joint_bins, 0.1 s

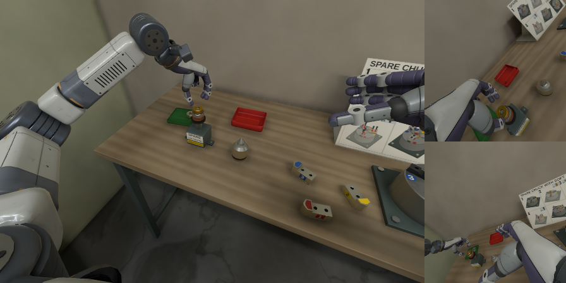R joints 75 42 -33 142 -118 84 -58, 421 -43 1183, 21 88 -42, 97 -22 1, 96, tips 15 -12 123, 21 106 124, 4 106 125, -13 107 122, -28 104 102. L joints 75 59 -50 100 78 -80 16, 584 293 1022, 0 -6 -100, -94 35 -2, 40, tips 14 -19 124, 24 -75 125, 6 -75 125, -10 -40 66, -21 -39 59. Torso joints 602. Camera 126 35 1319, 67 31 -68, 42 -91 0

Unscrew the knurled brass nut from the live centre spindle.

128 128 128 128 128 128 128 255 128 128 128 128 128 128 128 128 128 128 128 128 128 128 128 129 127 127 126 127 127 124 108 128 128 128 128 128 128 128 128 128 128 128 128 128 128 128 128
